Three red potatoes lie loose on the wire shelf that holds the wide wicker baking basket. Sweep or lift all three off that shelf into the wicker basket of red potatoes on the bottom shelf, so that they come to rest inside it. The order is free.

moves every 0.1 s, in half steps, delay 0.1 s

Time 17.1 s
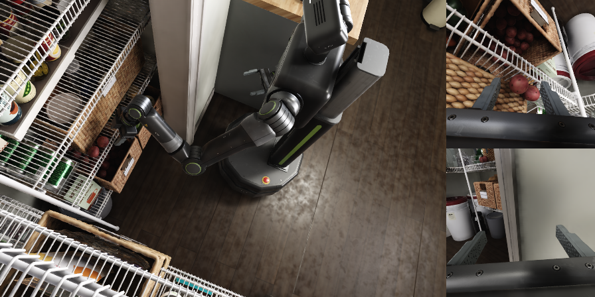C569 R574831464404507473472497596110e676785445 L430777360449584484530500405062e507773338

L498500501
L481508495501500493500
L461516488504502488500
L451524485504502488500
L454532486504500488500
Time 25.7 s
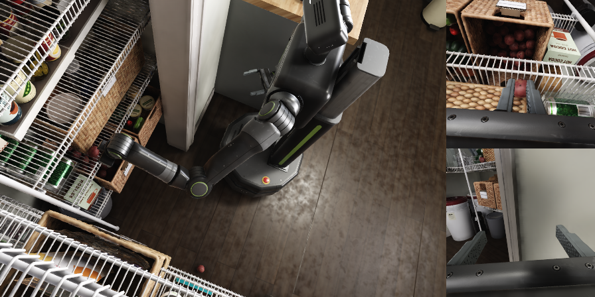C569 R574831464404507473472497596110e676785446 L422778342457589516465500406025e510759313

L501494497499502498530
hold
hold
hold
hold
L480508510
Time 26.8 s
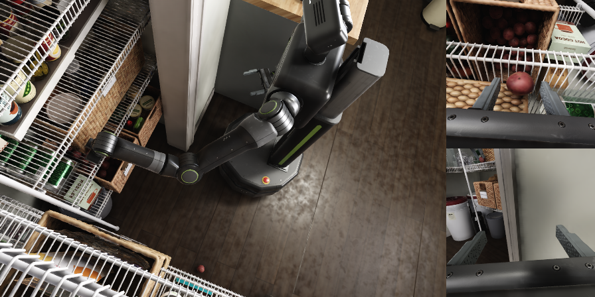C569 R574831464404507473472497596110e676785446 L410785346459590517463501407062e501757327

L493518503
hold
L503498501
L503498501498500501496
hold
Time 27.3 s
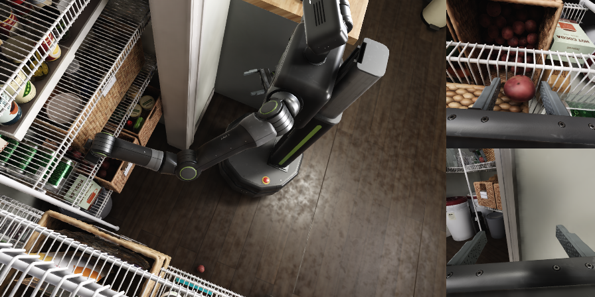C569 R574831464404507473472497596110e676784445 L408787346459589516464500407062e501758328

hold
L503496501
hold
L503496501500500500496
hold
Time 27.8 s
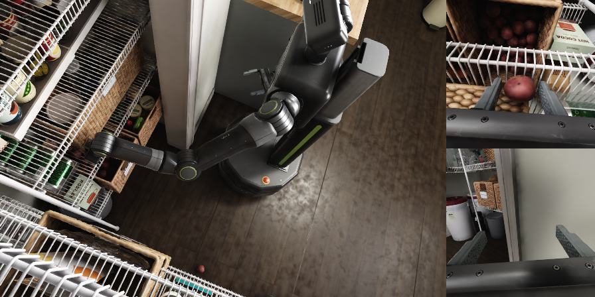C569 R574831464404507473472497596110e676785445 L408787347459590516463500407054e501758328

L503498501501500502496
hold
L502498499500500500496
hold
L501496502500500500496
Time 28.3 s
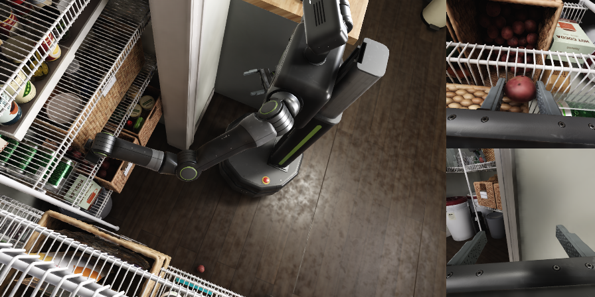C569 R574831464404507473472497596110e676785445 L408787346458589516463500407047e501758328

hold
L503496501500500500496
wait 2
L512482497501500502500
L521468494501498504500
L535474490502498506500
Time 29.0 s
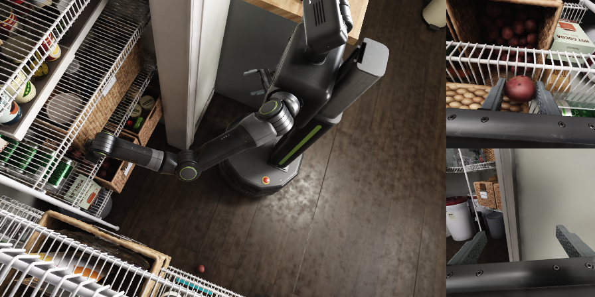C569 R574831464404507473472497596110e676785445 L410785346458589516464500407046e502758325

L547490488504500509500
L552498485504500511500
L550504486504500511500
L538530498505500513500
L525558509507500517500
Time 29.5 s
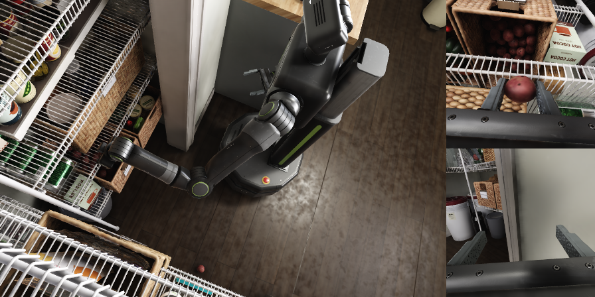C569 R574831464404507473472497596110e676785445 L421784343450585518465499406046e513762312

L515576516507500519500
L507580517507500519500
L505580517507500519500
L506576515507500517500
L505560513505500513500
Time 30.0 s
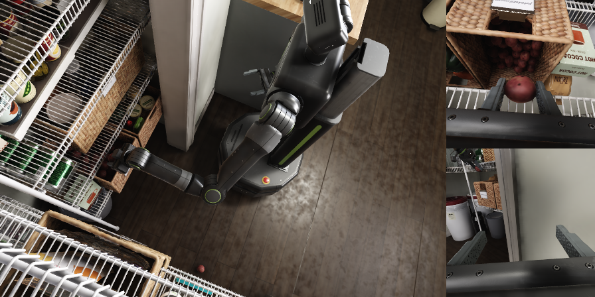C569 R574831464404507473472497596110e676785446 L424806347436573524465500406046e529778311

L504542509504500511500
L504522505
hold
hold
L484516509
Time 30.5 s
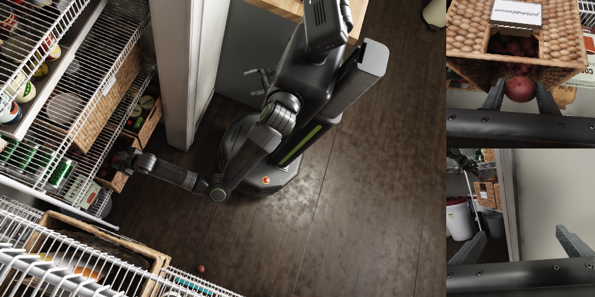C569 R574831464404507473472497596110e676785446 L425814348432568526465500406046e532782313

L463534515
L450544520
L448548521498498501500
L446552522
L448552521
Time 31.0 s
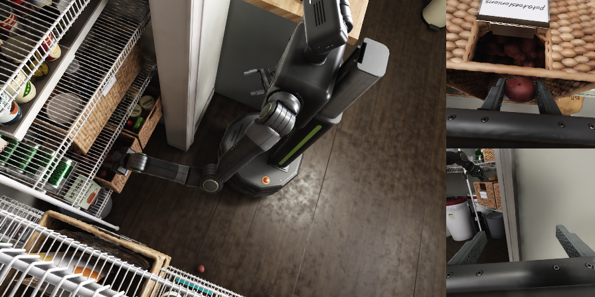C569 R574831464404507473472497596110e676785446 L413826352432568526465500406046e521783329

L455544518
L465532514500500500516
L481516507
hold
hold
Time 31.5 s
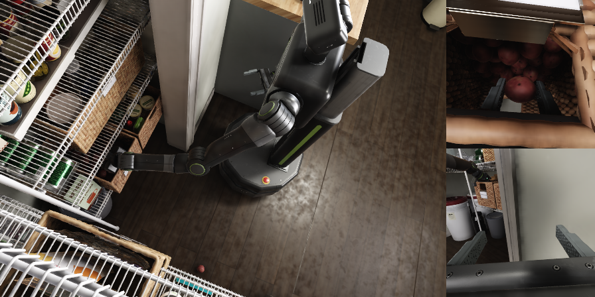C569 R574831464404507473472497596110e676785445 L403835356432568526465500406047e512779339

L502496499
hold
hold
hold
hold
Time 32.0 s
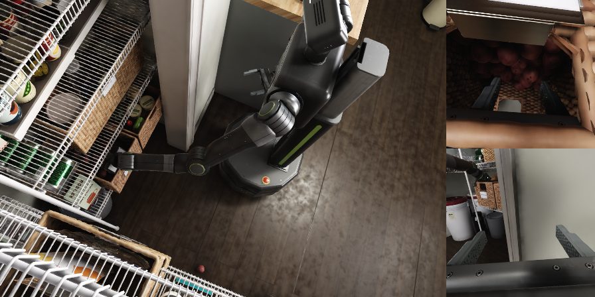C569 R574831464404507473472497596110e676785445 L403835356432568526465500406062e512779339

R501498502 L519478494
R501496502 L539460489
R500494500 L555446480
R500492500 L562438477
R499490503 L566434476
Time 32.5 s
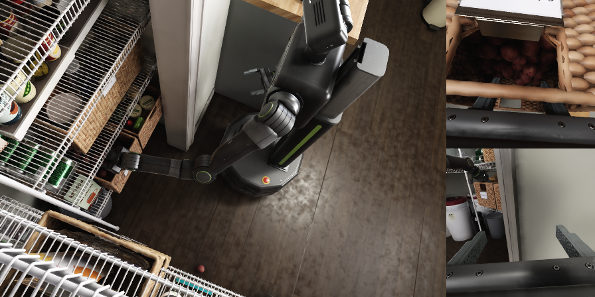C569 R573830464404507473472497596110e676784445 L412826353431568525465500406062e524783326

R497488503 L566436476
R497484503 L570446470502496499500
R497482503 L574462459501490497500
R497482503 L576490443502484495500
R494480502 L576516431502478495503
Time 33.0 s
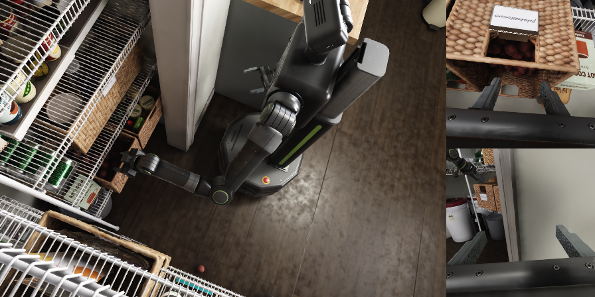C569 R572826464404507473472497596110e677784445 L431813343431569522471501404062e540780305

R494478502 L573532425502474495500
R493476505 L573536423503472492500
R493476505 L573538423503470492500
R493476505 L573538425503470492500
R493476505 L573538425501472493500
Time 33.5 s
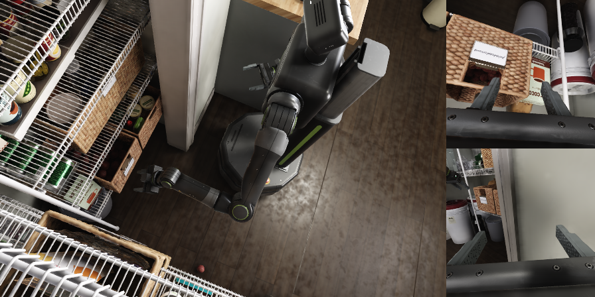C569 R570820465404507473472497596110e678783445 L452823323432573506496505400065e558773291

R495474504 L575538424501472493500
R495474504 L573540425503472492500
R493474503 L573540425503470492500
R493474503 L573538425501470493503
R493474505 L575538424501472493500
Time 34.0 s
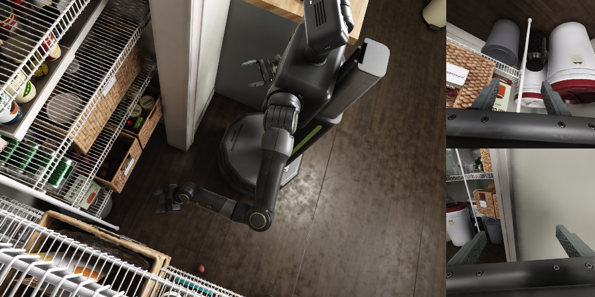C569 R568813466404507473472497596110e678782445 L472834302438578490524507403065e572766284

R493474505 L576540426503472492500
R493476505 L574538427503472492500
R493476505 L575538424501470493500
R493476505 L575538424501470493500
R493478503 L576540426503472492500
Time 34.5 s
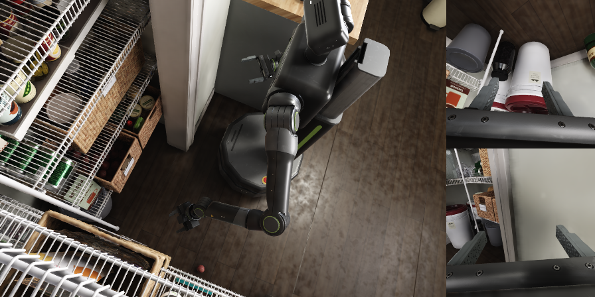C569 R566806467404507473472497596110e679782447 L493845281448582476550506414068e582760281

R493480503 L577540428503472492500
R495482504 L577538428501470491500
R495484504 L575538429501472491503
R495484504 L576538426501472493500
R497486503 L574538427501472493500
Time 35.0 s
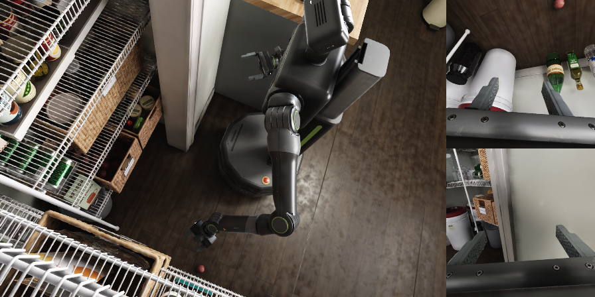C569 R564801467404507473472497596110e679782447 L512855263461586467570504428068e588760281

R497490503 L573536430503472492500
R497492503 L569534436503474492500
R499494503 L557526449500478494500
R499496503 L542518464500484496500
L520508481
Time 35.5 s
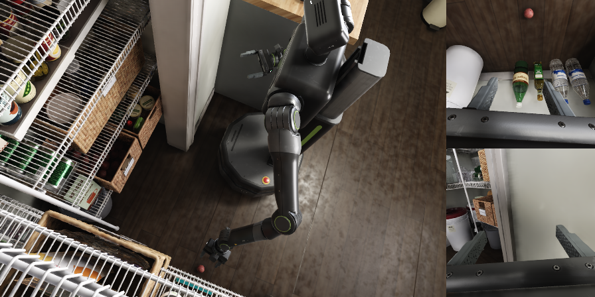C569 R564798468404507473472497596110e679782448 L531865245475589461585501448071e591762283

L504502494500498500500
hold
L499498503
hold
R500504500 L501500502
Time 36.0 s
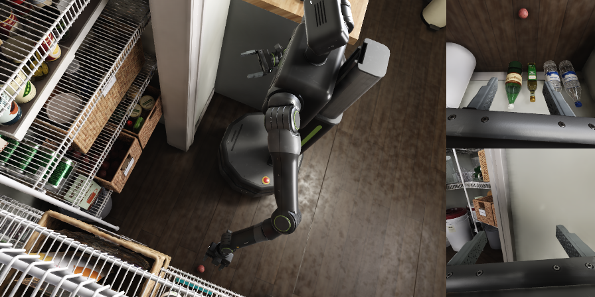C569 R564798468404507473472497596110e679783449 L533866242477589461587500451071e590763283

R500510500e499510496 L501506502e500510500
R501516502e499518498 L498514501e500518500
R501522502e500524500 L500520500e500524500
R501528502e500528500 L500526500e500530500
R501534502e499536498 L501532502e500536500
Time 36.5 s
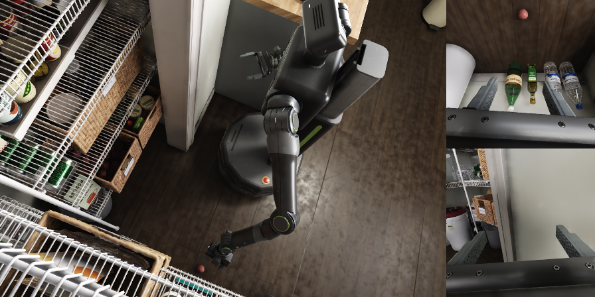C569 R564803468404507473472497596110e679786448 L533871242477589461587500451071e590766284

R501540502e499540498 L499538503e500542500
R501544502e499542498 L500544500e499546503
R499550503e497544497 L500550500e498552505
R498550501e497544497 L501548502e498550505
R500544500e499542498 L501540502e501544502
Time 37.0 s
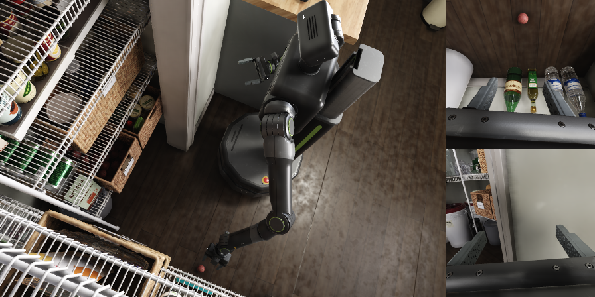C569 R563816468404507473472497596110e679799448 L533884242477589461587500451071e590781284

R501542502e499540498 L501538502e500542500
R501542502e500540500 L501540502e498542501
R501540502e499540498 L500540500e498542501
R501538502e500540500 L500536500e500540500
R501540502e499540498 L500536500e500540500
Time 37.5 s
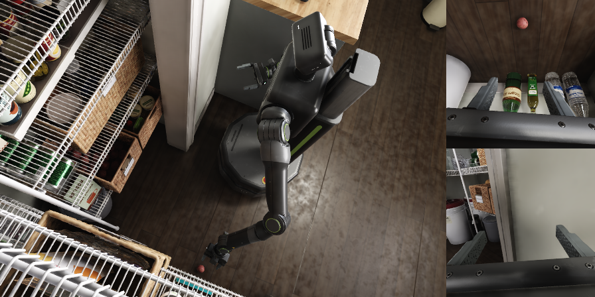C569 R564827468404507473472497596110e679810448 L533896242477589461587500451071e590792284

R500538500e499540498 L501536502e500540500
R500540500e499542498 L501540502e500542500
R501544502e499542498 L500542500e498544501
R501542502e500542500 L500540500e498544501
R499540503e500542500 L501536502e500540500
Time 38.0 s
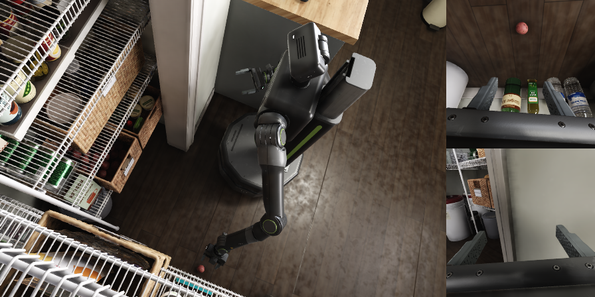C569 R564839468404507473472497596110e679822448 L533907242477589461587500451071e590804284

R501538502e499540498 L501536502e500538500
R500538500e499540498 L500536500e500540500
R500542500e499542498 L500540500e498544501
R501542502e499542498 L500540500e498544501
R501540502e500540500 L499538503e500542500
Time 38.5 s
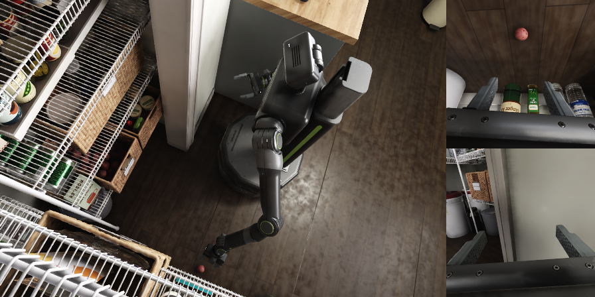C569 R564850468404507473472497596110e679833448 L533918242477589461587500451071e590815284

R501540502e500540500 L501536502e500540500
R498538501e499540498 L500536500e500540500
R500538500e499540498 L500536500e500540500
R500542500e499540498 L500540500e498544501
R501542502e500540500 L501540502e500542500
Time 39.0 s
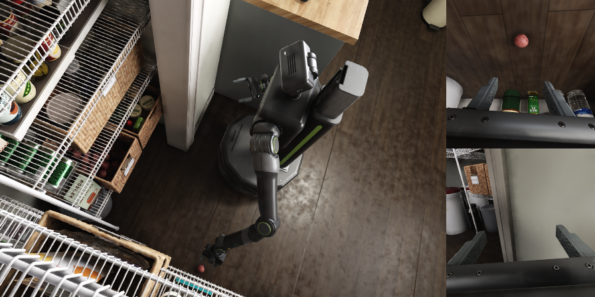C569 R564860468404507473472497596110e679842448 L533928242477589461587500451071e590823284

R501542502e500542500 L501540502e500544500
R501542502e500542500 L500540500e500544500
R500542500e499542498 L500540500e498544501
R500542500e499542498 L500540500e498542501
R501542502e500542500 L500540500e500542500
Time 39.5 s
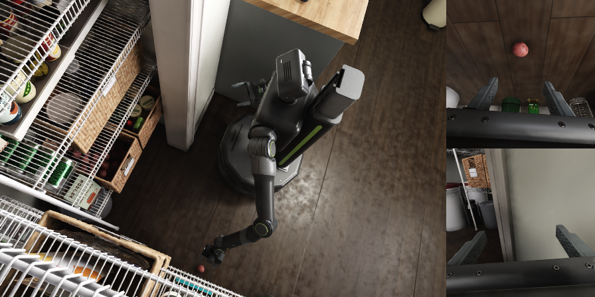C569 R564871468404507473472497596110e679853448 L533939242477589461587500451071e590835284

R501542502e500542500 L501540502e500544500
R500540500e499542498 L501538502e500542500
R498540501e499542498 L500538500e500542500
R499542503e500542500 L500540500e498542501
R501542502e500540500 L500540500e498544501
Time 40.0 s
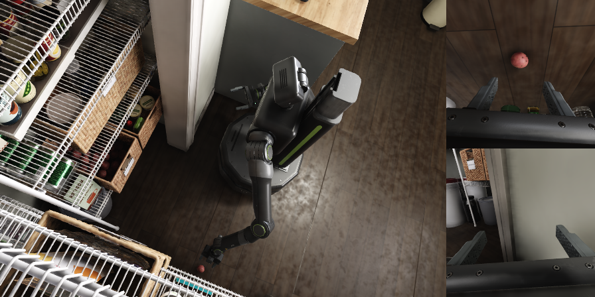C569 R563884468404507473472497596110e679867448 L533952242477589461587500451071e590849284

R500540500e499540498 L500538500e500542500
R500540500e499540498 L500536500e500540500
R500538500e500540500 L500536500e500538500
R501534502e503538501 L500532500e501536497
R501528502e503538501 L501526502e502530495
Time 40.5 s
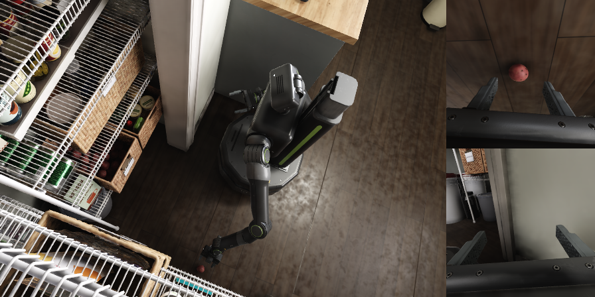C569 R563894468404507473472497596110e679878448 L533963242477589461587500451071e590859284

R500522500e502530499 L501520502e502524495
R500516500e500518500 L500514500e499518498
R501510502e500508500 L497508499
hold
hold
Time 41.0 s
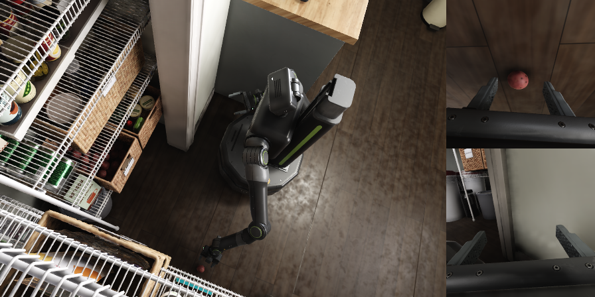C569 R564898468404507473472497596110e679882448 L533966242477589461587500451071e590863283

R500502500 L501498502
hold
hold
L493510488498500501500
L483524474496500501495
L479532470494500502500
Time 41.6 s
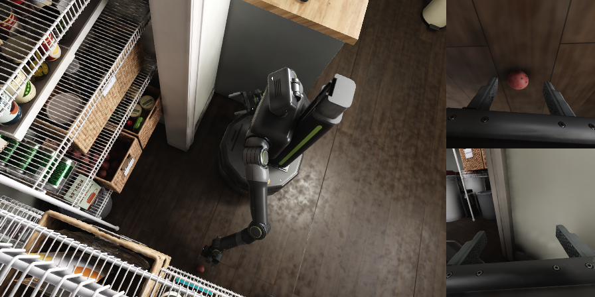C569 R564898468404507473472497596110e679882448 L533967241477589460587500451071e590864284

L478534468494500502500
L482534473496500501500
L487532479
L491528482498500501500
L492522486
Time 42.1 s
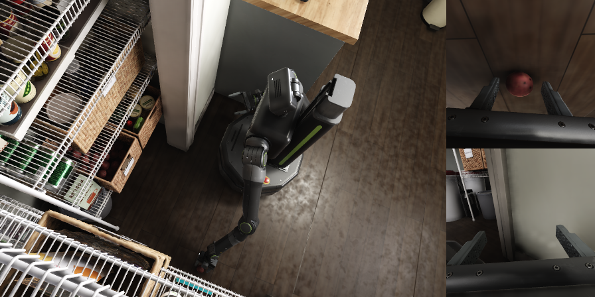C569 R564898468404507473472497596110e679882448 L527977233476587458587500451066e576877292

L497512493
hold
L500498500498500501497
L500498500498500501495
hold
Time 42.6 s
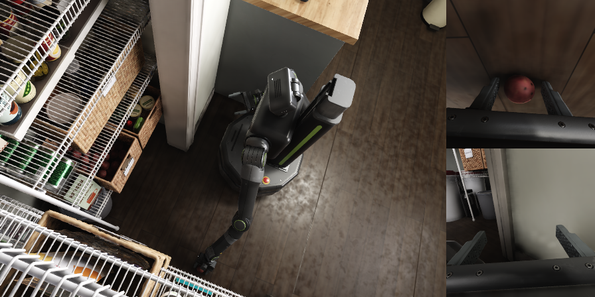C569 R564898468404507473472497596110e679882448 L526980232475587457587500450066e573879294

hold
L501498502
L501498502500500500495
hold
L500498500500500500495
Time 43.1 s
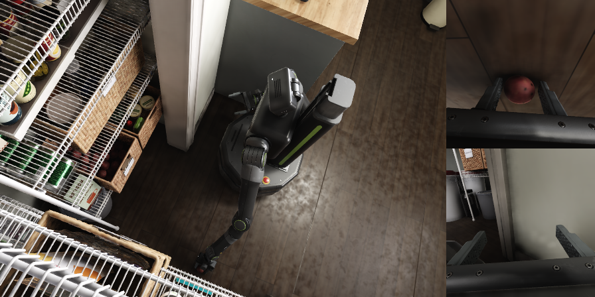C569 R564898468404507473472497596110e679882448 L527980232475587457587500451056e573879294

hold
L500498500500500500495
hold
L500498500500500500495
hold
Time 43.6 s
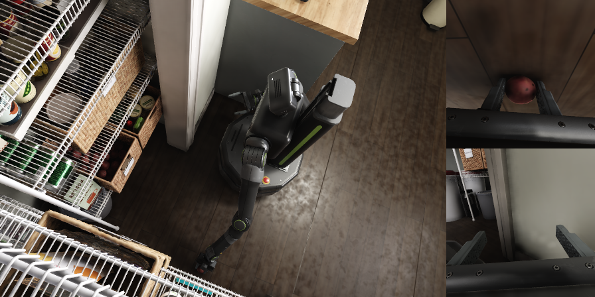C569 R564898468404507473472497596110e679882448 L527980232475587457587500450046e573879294

L500498500500498500495
hold
hold
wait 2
L498498501
L496500501
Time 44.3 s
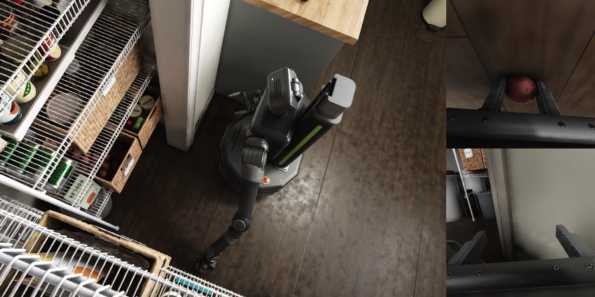C569 R564898468404507473472497596110e679882448 L527980232476587457587500451045e572879294

L498500501
hold
hold
L502478506
L503454512500502500500
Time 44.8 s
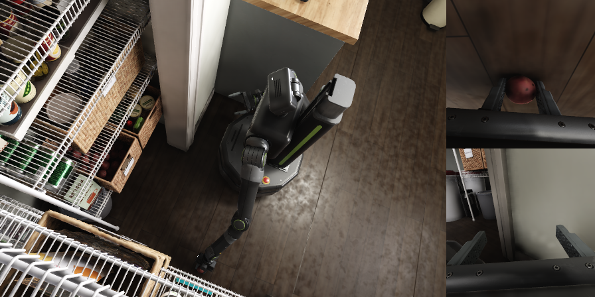C569 R563898468404507473472497596110e679882448 L526979232476587457587500451045e574878293

L498436522500506500500
L489434537501508502500
L470440553500516504500
L450450570498524505500
L441454578498528505500
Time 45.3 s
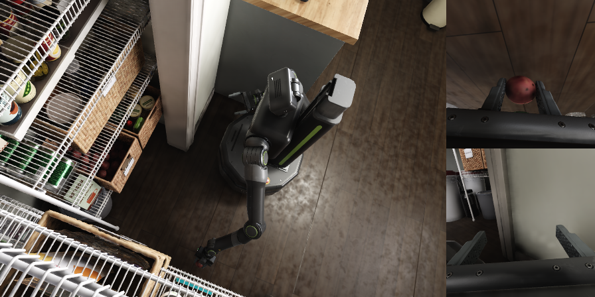C569 R564898468404507473472497596110e679882448 L520963244469586459581501441045e586864283

L437456579499528507500
L439458578499528507500
L438458581499530507500
L438456581499530507500
L437456579499530507500
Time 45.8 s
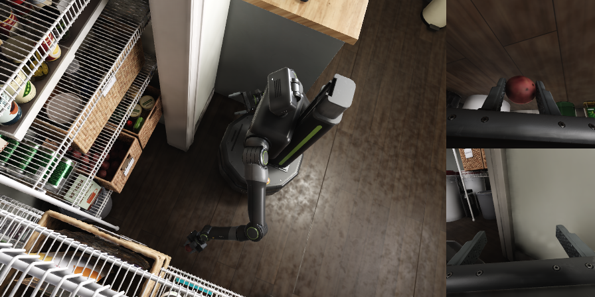C569 R564898468404507473472497596110e679882448 L503951266454583468561504421045e585859281

L437456579497530508500
L440456580497528508500
L440456580498528505500
L440456580498530505500
L440456580499530507500
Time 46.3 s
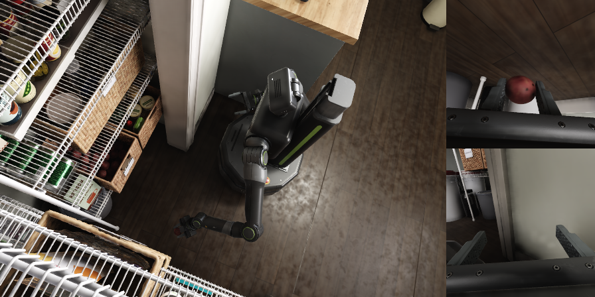C569 R564898468404507473472497596110e679882448 L486939288442579481537505407045e579860281

L440458580499528507500
L440456582499528507500
L440456582499528507500
L440456582499530507500
L442456581499530507500
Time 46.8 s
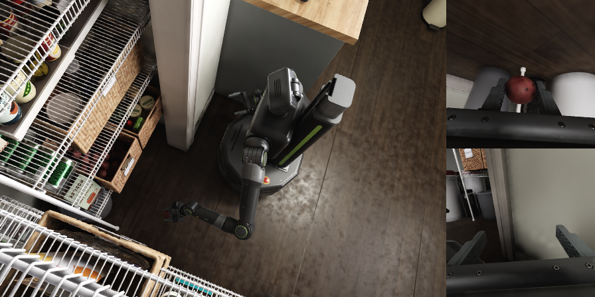C569 R563898468404507473472497596110e679882448 L469928310434575497510505401045e569865284

L442456581499528507500
L440456582497528508500
L440456582497530508500
L442456581498530505500
L445458578498528505500
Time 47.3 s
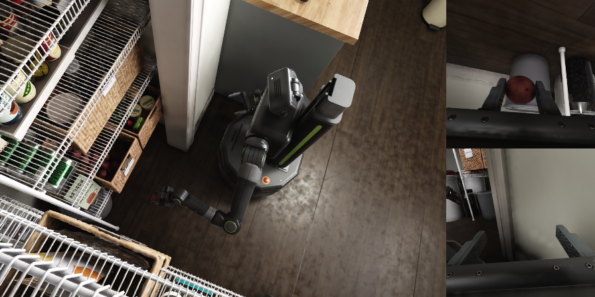C569 R563898468404507473472497596110e679882448 L453916332431571514482502402045e556873292

L450458574499526507500
L459466559499520507500
L470474542500516504500
L486486523
L497494508
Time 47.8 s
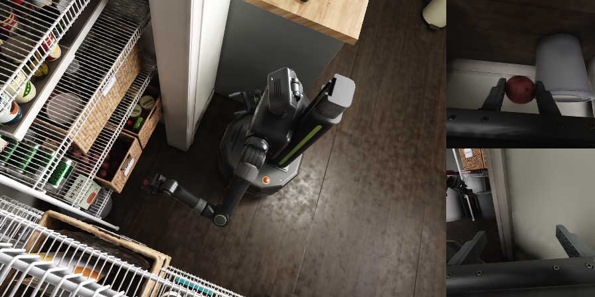C569 R563898468404507473472497596110e679882448 L443909346431568526465500406045e546877300

hold
hold
R500498500 L500496500
R500494500 L500492500
R501486502e500486500 L502484499e500486500
R503480501e500476500 L502476499e501478502
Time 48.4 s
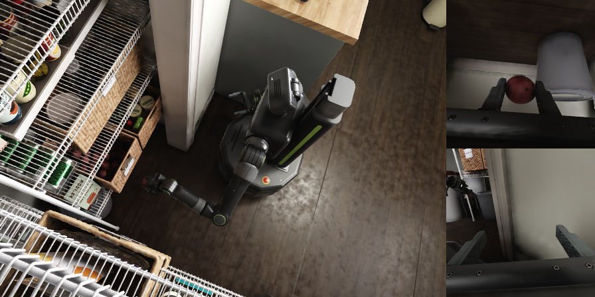C569 R563897468404507473472497596110e679881448 L443907347431568526465500406045e545876300

R502474499e499472498 L500472500498500501500e501474502
R500470500e499470498 L500470500e499470503
R500462500e500462500 L500460500e500462500
R501458502e500458500 L503454501500500500500e499458498
R501452502e501458502 L503448501e499454496
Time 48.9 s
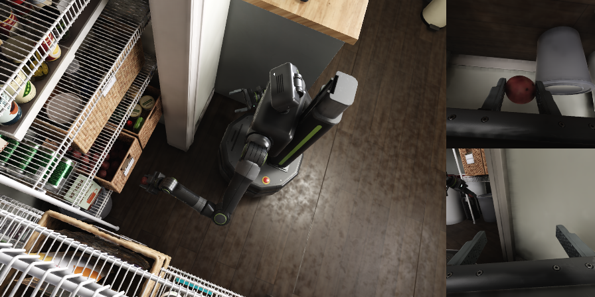C569 R563889468404507473472497596110e679874448 L442899346431568525465500406045e545870300

R500448500e503458501 L500448500e496454495
R502452499e502458499 L500450500e497456497
R503458501e500460500 L501456502e500458500
R501462502e500460500 L501460502e501460502
R500458500e500460500 L500456500e500458500
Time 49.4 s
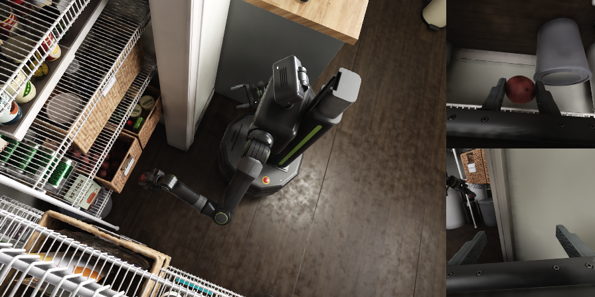C569 R563876468404507473472497596110e679863448 L443887347432568525465500406045e545857299

R502460499e499460498 L502456499e500458500
R502460499e499460498 L503456501e500460500
R501462502e500460500 L501460502e501462502
R501458502e500460500 L500458500e500460500
R503460501e500460500 L502458499e500460500
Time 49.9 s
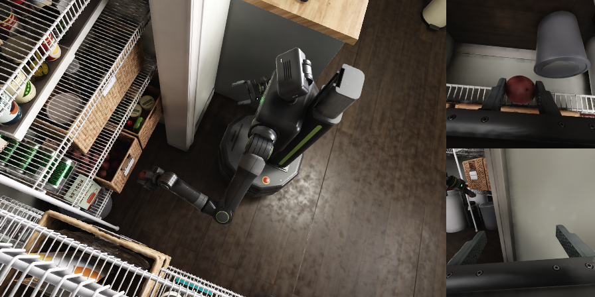C569 R563865468404507473472497596110e679851448 L442875347432568525465500406045e545846300

R502460499e499460498 L502458499e500460500
R500458500e499460498 L501456502e500460500
R500458500e500460500 L501456502e500460500
R503460501e500460500 L503458501e500460500
R503462501e500460500 L502460499e500460500
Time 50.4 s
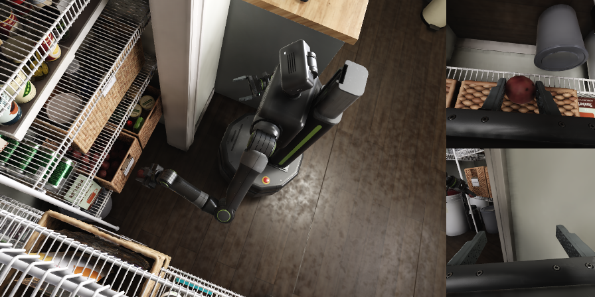C569 R563852468404507473472497596110e679838448 L443863347432568525465500406045e545833299

R501462502e500460500 L500458500e500460500
R500456500e500460500 L500454500e500458500
R502456499e500460500 L501456502e500458500
R503460501e499460498 L503458501e500460500
R501462502e500460500 L503460501e500460500
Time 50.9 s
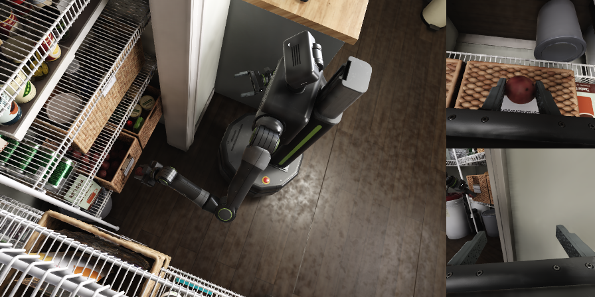C569 R563841468404507473472497596110e679827448 L442852346432568525465500406045e545822299

R501462502e497460499 L502458499e500460500
R502458499e499458498 L500456500e500458500
R502454499e500458500 L501454502e499458498
R503458501e500460500 L503456501e500460500
R503462501e500460500 L503460501e500460500
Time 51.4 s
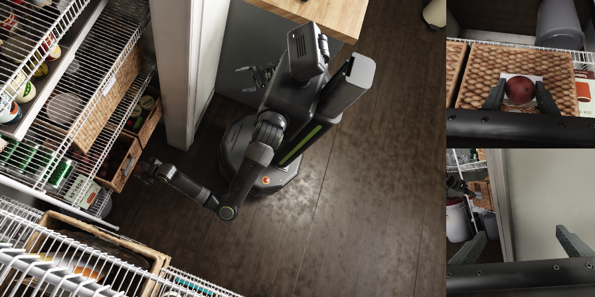C569 R563831468404507473472497596110e679818448 L442842347431568525465500406045e545813299

R501462502e499460498 L502458499e500460500
R500460500e497460499 L500456500e500458500
R502456499e500458500 L501454502e500458500
R503456501e500458500 L503456501e500460500
R503458501e500460500 L503456501e500458500
